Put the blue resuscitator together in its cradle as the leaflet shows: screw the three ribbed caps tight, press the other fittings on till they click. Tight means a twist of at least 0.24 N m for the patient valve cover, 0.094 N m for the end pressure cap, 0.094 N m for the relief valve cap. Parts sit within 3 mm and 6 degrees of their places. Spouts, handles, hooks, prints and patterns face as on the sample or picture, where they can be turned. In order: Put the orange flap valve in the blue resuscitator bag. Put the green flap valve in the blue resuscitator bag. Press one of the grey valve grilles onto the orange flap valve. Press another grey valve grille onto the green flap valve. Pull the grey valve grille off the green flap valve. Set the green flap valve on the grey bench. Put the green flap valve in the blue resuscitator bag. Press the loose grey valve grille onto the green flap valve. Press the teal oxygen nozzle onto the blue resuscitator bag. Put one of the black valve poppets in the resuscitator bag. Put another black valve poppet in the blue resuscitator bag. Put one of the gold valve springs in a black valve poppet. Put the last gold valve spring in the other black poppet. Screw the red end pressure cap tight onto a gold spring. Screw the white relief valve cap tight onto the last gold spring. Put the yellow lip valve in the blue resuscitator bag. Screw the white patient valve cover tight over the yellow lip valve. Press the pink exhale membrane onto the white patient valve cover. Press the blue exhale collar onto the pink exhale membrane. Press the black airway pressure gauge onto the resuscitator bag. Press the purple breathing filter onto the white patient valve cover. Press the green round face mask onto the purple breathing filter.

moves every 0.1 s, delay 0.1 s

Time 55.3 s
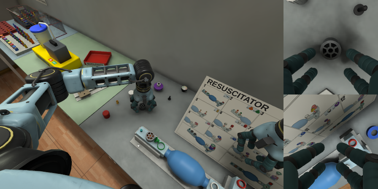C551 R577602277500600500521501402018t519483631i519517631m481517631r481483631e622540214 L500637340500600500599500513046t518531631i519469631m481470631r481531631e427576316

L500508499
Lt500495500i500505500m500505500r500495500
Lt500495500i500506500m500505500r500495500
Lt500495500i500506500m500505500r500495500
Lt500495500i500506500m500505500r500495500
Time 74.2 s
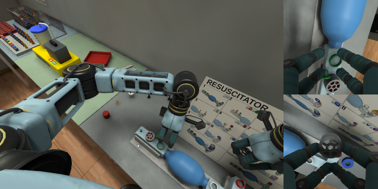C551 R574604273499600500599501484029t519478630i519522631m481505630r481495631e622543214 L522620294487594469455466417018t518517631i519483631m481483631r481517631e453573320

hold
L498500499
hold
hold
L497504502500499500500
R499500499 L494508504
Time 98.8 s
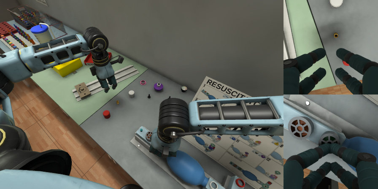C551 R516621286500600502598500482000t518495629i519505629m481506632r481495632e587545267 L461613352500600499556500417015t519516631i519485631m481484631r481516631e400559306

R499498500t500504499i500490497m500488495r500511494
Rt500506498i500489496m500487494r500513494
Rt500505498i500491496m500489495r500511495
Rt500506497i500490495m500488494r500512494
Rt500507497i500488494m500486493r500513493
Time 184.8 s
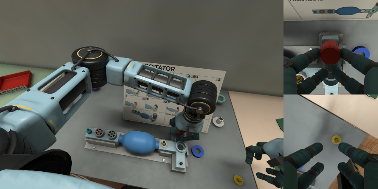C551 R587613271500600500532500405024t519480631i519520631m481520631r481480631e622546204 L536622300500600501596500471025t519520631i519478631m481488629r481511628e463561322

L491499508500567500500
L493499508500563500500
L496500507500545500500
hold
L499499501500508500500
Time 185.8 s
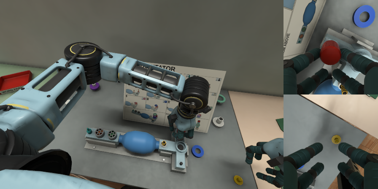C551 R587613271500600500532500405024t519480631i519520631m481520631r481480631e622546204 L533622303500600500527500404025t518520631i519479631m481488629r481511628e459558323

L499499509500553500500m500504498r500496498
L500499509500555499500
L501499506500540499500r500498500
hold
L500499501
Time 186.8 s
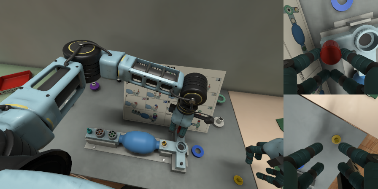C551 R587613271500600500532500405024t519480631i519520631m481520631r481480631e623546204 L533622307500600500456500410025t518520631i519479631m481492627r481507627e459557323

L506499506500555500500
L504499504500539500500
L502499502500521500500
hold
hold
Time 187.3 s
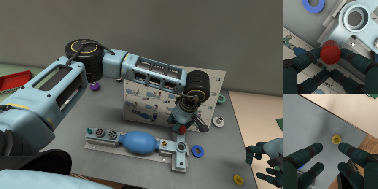C551 R587613271500600500532500405024t519480631i519520631m481520631r481480631e622546204 L535622309500600499411499455025t518520631i519479631m481492627r481507627e461557323

hold
Lt500492498i500510497m500501500
L498498499501495499500t500497499i500504499
L495498497501475499500t500501500i500499500m500499500r500501500
L492499495500452500500t500503500i500497500m500497500r500503500e496498501
L491499492500435500500t500505500i500495500m500494501r500506501
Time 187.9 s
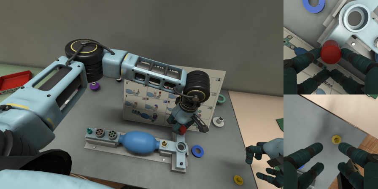C551 R587613271500600500532500405024t519480631i519520631m481520631r481480631e622546204 L535622309500600500413500450027t519522632i519479631m481492627r481507627e460556323

L492499490500428500500t500508499i500492499m500486502r500516502
L495499488500427500500t500504500i500496500m500486503r500516503
L497500487500426500500t500501500m500488503r500513503
L500500488500426500500m500493502r500508502
L502500488500426499500m500496501
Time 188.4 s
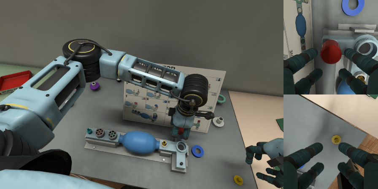C551 R587613271500600500532500405024t519480631i519520631m481520631r481480631e622546204 L533622305500600500496500400040t519528631i519472631m481477630r481523630e459557323

L504499489500427499500
L506499490500427500500m500498500
L508499493500427500500r500501500
L510500495500427500500
L510500497500427500500
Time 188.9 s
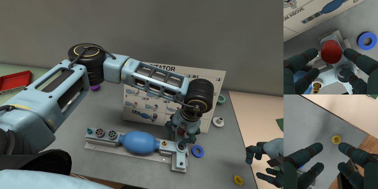C551 R587613271500600500532500405024t519480631i519520631m481520631r481480631e622546204 L535622301500600500586500449039t519528631i519472631m481473631r481527631e462559322

L510500499500427500500
L510499502500426500500
L510499504501426500500
L508499507501427500500
L506500508501431500500t500493500i500506500m500506500r500494500
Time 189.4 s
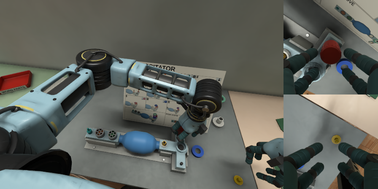C551 R587613271500600500532500405024t519480631i519520631m481520631r481480631e622546204 L540622301499600500585501552039t519528631i519472631m481472631r481527631e466562320

L503500506500450499500t500488500i500512500m500512500r500488500
L501500503500473499500t500498500i500503500m500502500r500497500
Lt500496498i500508498m500507498r500493498
L499500499t500493497i500512496m500510497r500490497
Lt500491497i500513495m500512496r500488496
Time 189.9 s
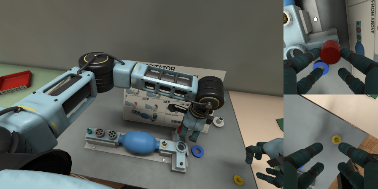C551 R587613271500600500532500405024t519480631i519520631m481520631r481480631e622546204 L542622303500600500535500594028t518522631i519478631m481479631r481520631e467564320

L498500499500503500500t500491498i500514496m500509497r500491497
L497500497500517500500t500490497
L496500495500533500500
L494500493500545500500
L493500493500550500500
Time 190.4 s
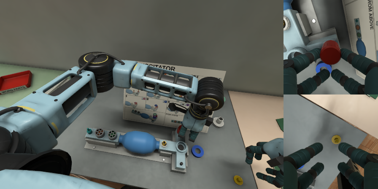C551 R587613271500600500532500405024t519480631i519520631m481520631r481480631e622546204 L541622302500600500550500587025t519520631i519479631m481491627r481508627e467564320

L492500494500551500500
L492500496500548500500
L494500498500534500500
L496500499500518500500
hold
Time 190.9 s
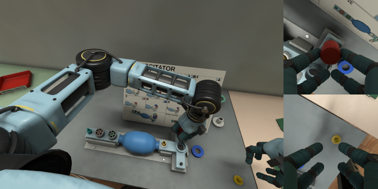C551 R587613271500600500532500405024t519480631i519520631m481520631r481480631e622546204 L539622300500600500594500535025t518520631i519479631m481491627r481508627e466562321

hold
hold
L495500499500519500500
L492500499500539500500
L490500500500554500500
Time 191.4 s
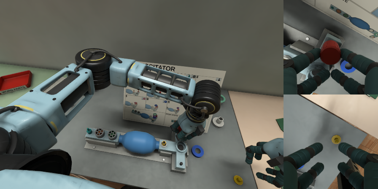C551 R587613271500600500532500405024t519480631i519520631m481520631r481480631e622546204 L539622300499600500597500526025t518520631i519479631m481491627r481508627e465562321

L490500501500555500500
L492500501500540500500
hold
hold
hold
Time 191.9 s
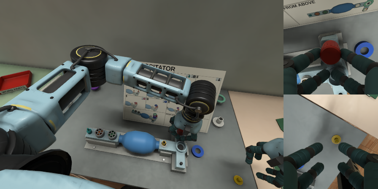C551 R587613271500600500532500405024t519480631i519520631m481520631r481480631e622546204 L536622300500600501593501462025t518520631i519479631m481492627r481508627e463560322

hold
L496499501500519500500
L494499503499539500500
L492500505499554500500
L493500506500555500500t500492498i500515495
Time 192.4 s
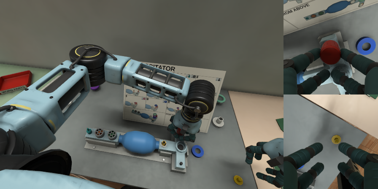C551 R587613271500600500532500405024t519480631i519520631m481520631r481480631e622546204 L535622301500600501584501446025t518520631i519479631m481492627r481508627e462560322

L495500505500539500500
L497500503500521500500
hold
hold
hold
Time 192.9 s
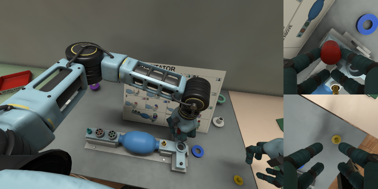C551 R587613271500600500532500405024t519480631i519520631m481520631r481480631e623546204 L533622303500600500546500411025t518520631i519479631m481492627r481508627e460559323

L498500503500519500500
L497500506500539500500
L497499508500554500500
L498499509500555500500
L499500506500540500500
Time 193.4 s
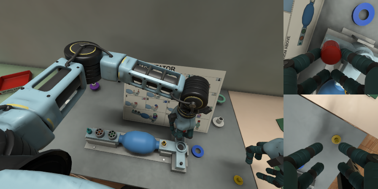C551 R587613271500600500532500405024t519480631i519520631m481520631r481480631e623546204 L533622304500600500513500401025t518521631i519480631m481492627r481508627e459558323

hold
hold
hold
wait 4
L498500500
hold
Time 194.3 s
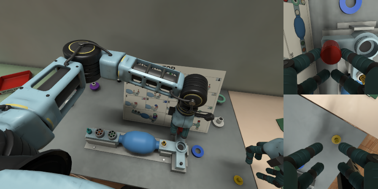C551 R587613271500600500532500405024t519480631i519520631m481520631r481480631e622546204 L533622306500600500478500402025t519521631i519480631m481492627r481508627e459557323

hold
L499500503500520500500
L500500506500539500500
L502500508500554500500
L504500507500555500500
L503500505500540500500
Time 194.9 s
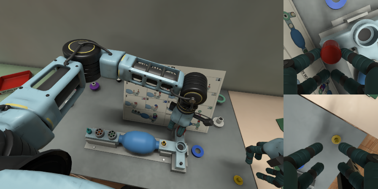C551 R587613271500600500532500405024t519480631i519520631m481520631r481480631e622546204 L533622308500600500440500420025t519521631i519479631m481492627r481508627e459557323

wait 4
Lt499493498i500510497
Lt500498499i500503499
Lt500501500i500499500m500499500r500501500
L499499499t500503500i500497500m500497500r500503500
Lt500505500i500495500m500494501r500506501
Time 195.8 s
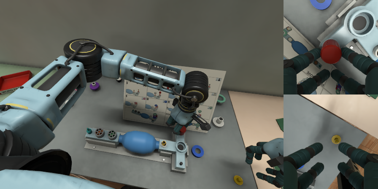C551 R587613271500600500532500405024t519480631i519520631m481520631r481480631e622546204 L534622309500600500421500439027t520522631i519479631m481491627r481508627e460556323

Lt499507500i500493500m500487503r500514503
Lt499503500i500496500m500486503r500514503
Lm500489503r500512503
Lm500493502
L498498500m500496501r500504501
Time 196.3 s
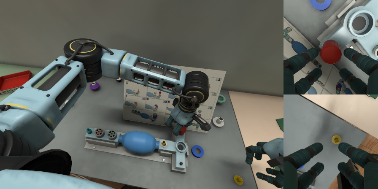C551 R587613271500600500532500405024t519480631i519520631m481520631r481480631e622546204 L534622308500600500421500439039t519527631i519473631m481476630r481524631e460556323

L498492500
L498484500m500498500r500502500
L494477501500498500500
L487473503500495500500
L471478508500484500500
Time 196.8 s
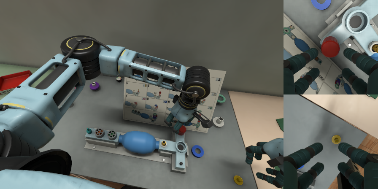C551 R587613271500600500532500405024t519480631i519520631m481520631r481480631e622546204 L533617309500600500421500438038t519527631i519473631m481473631r481527631e459554323

L455486512500473500500t500501500i500499500m500499500r500501500e454490505
L441494516500463500500
L435498518500457500500m500499500r500501500
L432502519500454500500i500499500
L432504519500454500500
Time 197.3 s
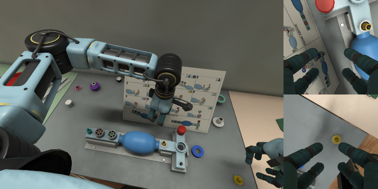C551 R587613271500600500532500405024t519480631i519520631m481520631r481480631e623546203 L513612315501600500456501410040t519528631i519472631m481472631r481528631e440551324

L432505518499454501500
L432506518499454501500
L431506518499453501500
L431507519500453501500
L431508519500453501500
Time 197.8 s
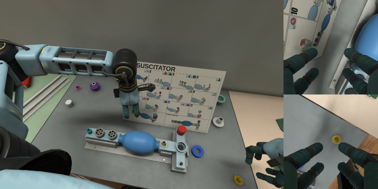C551 R588613271500600500532500405024t519480631i519520631m481520631r481480631e623546203 L485614323501600500522500402040t519528631i519472631m481472631r481528631e411552314

L432508519500454501500
L432509518500454501500
L433509518500453501500
L432510518500453501500
L432510519500453501500
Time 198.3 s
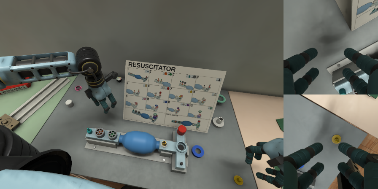C551 R588613271500600500532500405024t519480631i519520631m481520631r481480631e623546204 L457618331501600500579499438040t519528631i519472631m481472631r481528631e391553296

L432510519500454501500
L433511519500454501500e487500470
Re501502500 L434512518500454501500e489502474
L434514518500454501500
L438515517500455501500
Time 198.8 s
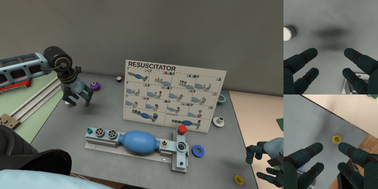C551 R588612271500600500532500405024t519480631i519520631m481520631r481480631e623546204 L428622339501600500600499502040t519528631i519472631m481472631r481528631e383552281

L444517515500457501500
L458516511500465501500
L473514507501475501500
L487509503501486501500
hold
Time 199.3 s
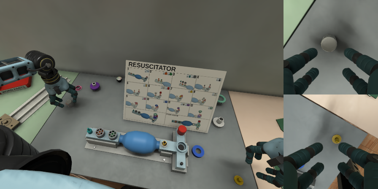C551 R588612271500600500532500405024t519480631i519520631m481520631r481480631e623546204 L409629345501600500585500552040t519528631i519472631m481472631r481528631e382552277

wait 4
L501499499
hold
hold
L501499499
hold
hold
L502501499500494500500
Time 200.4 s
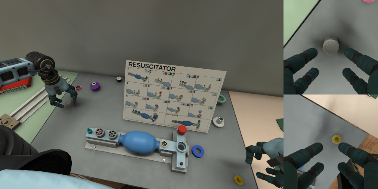C551 R588613271500600500532500405024t519480631i519520631m481520631r481480631e623546204 L409630345500600500584500555040t519528631i519472631m481472631r481528631e382552277

L503505499500488500500
L503513500500483500500
L503519500500484500500
L502520500500488500500
L501516499t500495500i500505500m500505500r500495500
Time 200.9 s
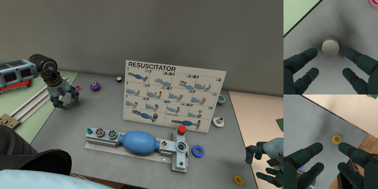C551 R588613271500600500532500405024t519480631i519520631m481520631r481480631e623546204 L410634345500600500574500567040t519528631i519472631m481472631r481528631e383552279

L500509499
Lt500495500i500505500m500505500r500495500
Lt500495500i500505500m500505500r500495500
Lt500495500i500505500m500505500r500495500
Lt500498500i500502500m500505500r500495500
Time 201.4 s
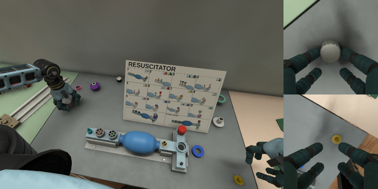C551 R588612271500600500532500405024t519480631i519520631m481520631r481480631e623546204 L410638345500600500570500571029t519522631i519477631m481478631r481523631e383552280

Lt500501500i500500499m500505500r500495500
Lm500505500r500495500
Lm500505500r500495500
Lm500505500r500495500
Li500499500m500505500r500495500
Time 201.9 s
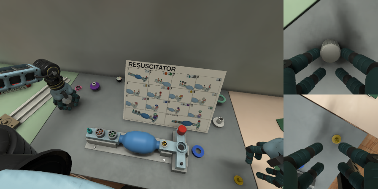C551 R588613271500600500532500405024t519480631i519520631m481520631r481480631e623546204 L410638345500600500570500571029t519522631i519477631m481485631r481515631e383552280

Lm500505500r500495500
Lm500505500r500495500
Lm500505500r500495500
Lm500505500r500495500
Lt499496499i500504499m500503498r500496498
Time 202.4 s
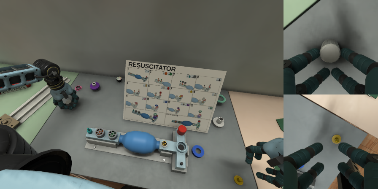C551 R588613271500600500532500405024t519480631i519520631m481520631r481480631e623546204 L410638345500600500570500571030t519522631i519476631m481492631r481508631e383552280

Lt499490497i500514497m500512494r500488494
Lt500497500i500501501m500503500r500497500
Lt500495499i500507499m500509497r500491497
L501493499t500489496i500517494m500517491r500483491
L503486498t500485494i500525490m500523486r500476486
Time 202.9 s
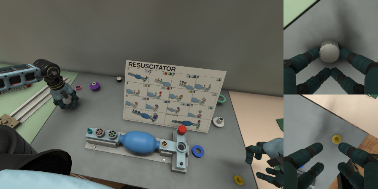C551 R588613271500600500532500405024t519480631i519520631m481520631r481480631e623546204 L410638345500600500570500571027t518520631i519477631m481494631r481506631e383552280

L513479493500498500500r500477486
L525477487500497500500t500486495i500525490m500523486r500476486
L539477481500493500500
L549478477500491500500e501501500
L555480474500489500500e503502506
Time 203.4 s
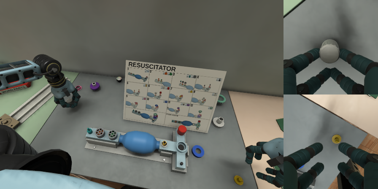C551 R588612271500600500532500405024t519480631i519520631m481520631r481480631e623546204 L417631342500600500568500574024t518518630i519478631m481495631r481505631e382552278

L558481473500489500500e505502511
L559483472500489500500e507502517
L559485473499489500500
L559486472499489499500
L559486472499489499500
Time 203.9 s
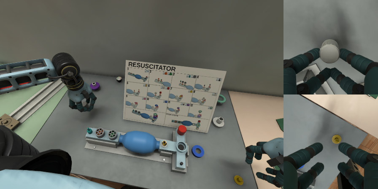C551 R588612271500600500532500405024t519480631i519520631m481520631r481480631e623546204 L441623331499600501555500584024t518518630i519478631m481495631r481505631e384552283

L559486472500489499500
L558487472500488499500
L559488472500488499500e533498544
L559488472499489499500e539496546
L559488472499489499500e547494546
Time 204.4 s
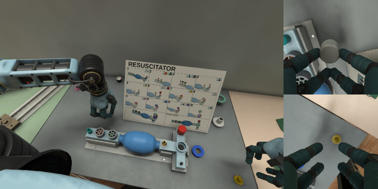C551 R588612271500600500532500405024t519480631i519520631m481520631r481480631e623546204 L466617320499600501540500592024t518518630i519478631m481495631r481505631e393553298

L558489472499489500500
L559489472500489499500
L559490472500489499500
L560490472500489499500
L559491471499488499500i499525489
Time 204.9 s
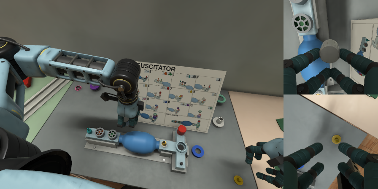C551 R588613271500600500532500405024t519480631i519520631m481520631r481480631e623546204 L491613308499600501525500597024t518518630i519478631m481495631r481505631e415551317

L560492471499488499500
L559494472500489499500e570497511
L556497473500489499500i499525489e567497505
L550500476500490499500i499525489
L537504482500492499500i499525489
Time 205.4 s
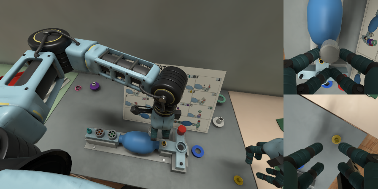C551 R587613271500600500532500405024t519480631i519520631m481520631r481480631e623546204 L515610297498600500508500600024t518519630i519479631m481495631r481505631e445550324

L524507488500494499500i499525490
L511506494i499525489
Li499525489
Li498525489
L499500500500500499500i498525489
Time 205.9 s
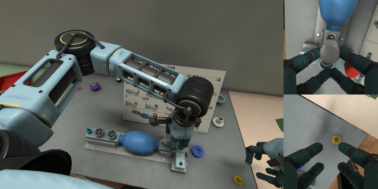C551 R587613271500600500532500405024t519480631i519520631m481520631r481480631e622546204 L526612292499600500500500600024t518519630i519479631m481495631r481505631e457551323

Li498525489
Li498525489
L495504500i498525489
L492509501i498525489
L492516501i498525489
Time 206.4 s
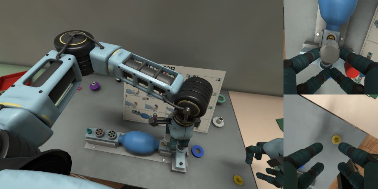C551 R587613271500600500532500405024t519480631i519520631m481520631r481480631e622546204 L526613292499600500500500600024t518519630i519479631m481495631r481505631e457551323

L495519501i498525489
L497518500i498525489
L498514500i498525489
L499510500i498525489
L499508500i498525489
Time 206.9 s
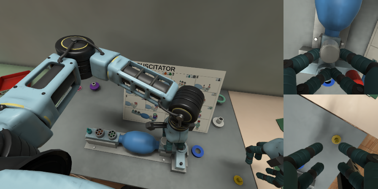C551 R587613271500600500532500405024t519480631i519520631m481520631r481480631e622546204 L524620292499600500500500600024t518519630i519479631m481495631r481505631e455555324

Li498525489
L499503500i498524489
Li498524490
Li498524490
Li498524490
L499502499500504499500t501488496i498522491m500521488r500479488
L499501496500523499500t501490497i497518493m500518490r500482490
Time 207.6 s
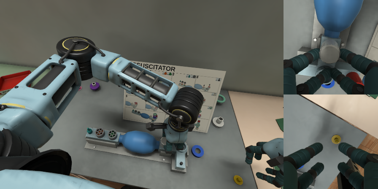C551 R588613271500600500532500405024t519480631i519520631m481520631r481480631e623546204 L524621293499600500499500600024t518519630i519479630m481495631r481505631e456555324

L498500492499545500500t500492498i497516494m500515492r500485492
L496500490500562500500t500494499i497514496m500513494r500486494
L494500489500569500500t500495499i497513496m500512494r500488494
L492500490500572499500i497512497m500511495r500489495
L490501492500572500500t500495499i498511497e496494501
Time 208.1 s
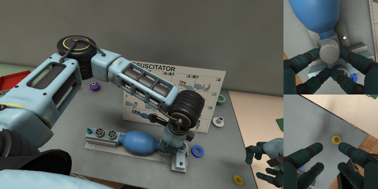C551 R587613271500600500532500405024t519480631i519520631m481520631r481480631e623546204 L524621290499600500557500582025t519519631i519478630m481494631r481505631e456555324

L489501494500572500500i498510497m500510495r500490495e495492501
L488501496500571500500t500496499i498510497m500510496
L487501499499571500500i498510498
L487501501499571500500i498510498
L488501503500571500500i498510498m500510496r500491496
